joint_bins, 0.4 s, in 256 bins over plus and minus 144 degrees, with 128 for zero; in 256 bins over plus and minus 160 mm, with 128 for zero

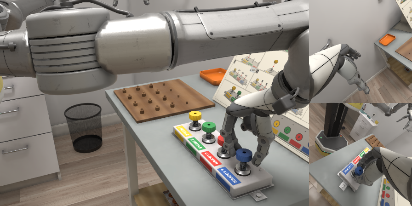R joints 82 66 -78 55 136 -99 -105, 653 -455 887, 2 1 -100, -39 92 1, 31, tips 15 27 134, 26 74 135, 7 75 135, -11 44 71. L joints 62 77 -23 123 79 -98 55, 584 337 1087, 0 0 -100, -100 0 0, 104, tips 9 10 133, 25 -112 135, 6 -113 135, -11 -113 131. Torso joints 571. Base. Camera 381 -900 1222, 20 89 -41, 97 -24 -4

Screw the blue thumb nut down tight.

135 119 111 121 127 118 96 76 128 128 128 128 128 128 128 128 128 128 128 128 128 128 128 128 128 128 128 255 128 128 128 128 128 128 128 128 128 128 128 128 128 128 128 128
